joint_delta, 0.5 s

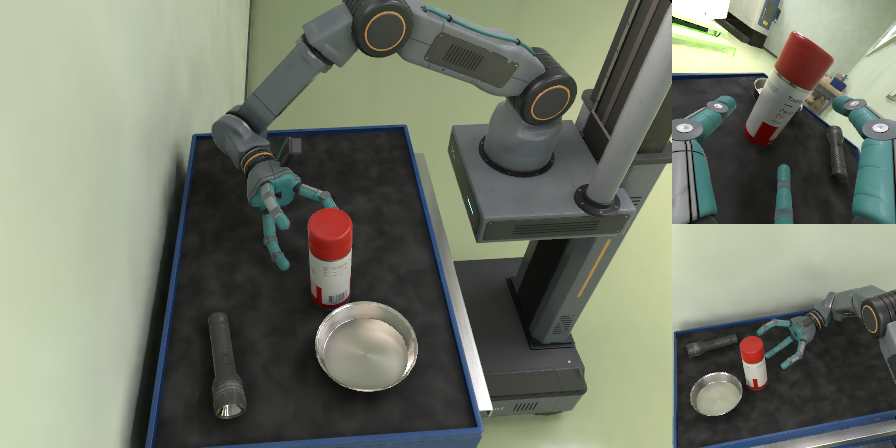R joints -10 55 79 35 116 -85, 541 331 1046, -42 90 -14, 91 42 0, 119, tips 0 -68 147, 58 34 147, -58 33 147. Torso joints 517. Camera 532 939 1737, -5 -67 -74, -100 7 0

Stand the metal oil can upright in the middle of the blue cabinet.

R494498505508492502501t500500500i500500499m500500500
